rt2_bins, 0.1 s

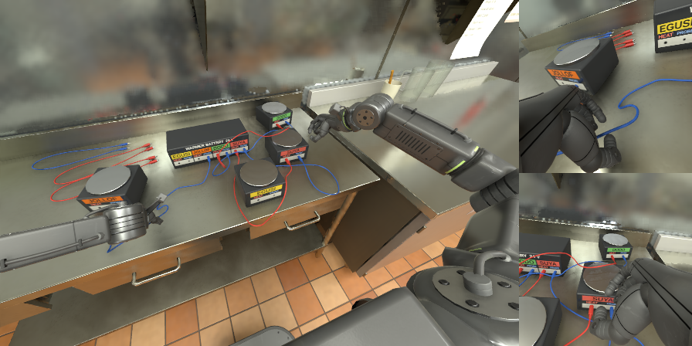R 560 -360 210, 20 50 -84, 94 -34 2, 8, tips 15 25 91, 15 55 91, 5 36 62, -8 33 56, -18 32 50. L 533 167 52, 21 -27 -94, -79 -62 0, 10, tips 14 -24 90, 14 -56 92, 5 -37 62, -8 -34 56, -18 -32 50. Base. Head -20 45. Camera 130 -29 560, 66 -24 -71, -34 -94 0

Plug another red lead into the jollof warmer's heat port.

0 128 128 128 128 128 128 229 128 128 128 128 128 128 128 128 128 128 128 128 128 128 128 128 128 130 128 128 128 223 128 128 128 128 128 128 128 128 128 128 128 128 128 128 128 128 128 128 128 128
